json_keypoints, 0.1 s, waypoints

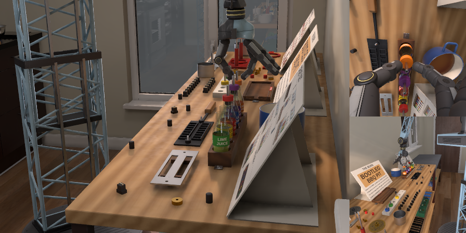R 664 321 181, 3 2 -100, 72 69 3, 21, tips 0 -23 176, 30 124 158, 0 20 178, -30 122 159. Base. Camera 1930 -724 546, -81 51 -30, 54 84 -3
{"arm": {"points": [660.8, 318.9, 300.5, 649.8, 307.0, 179.9, 679.1, 335.0, 181.3], "thumb": [0.0, -23.4, 175.6], "index": [30.3, 123.8, 157.6], "middle": [0.0, 20.4, 177.5], "ring": [-30.3, 122.4, 159.1]}, "base": [0.0, 0.0, 0.000]}

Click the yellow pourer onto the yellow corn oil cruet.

{"arm": {"points": [662.0, 319.7, 310.8, 649.9, 307.2, 190.3, 679.4, 335.3, 191.3], "thumb": [0.0, -23.8, 175.3], "index": [30.3, 123.9, 157.5], "middle": [0.0, 20.6, 177.3], "ring": [-30.3, 125.4, 156.1]}}
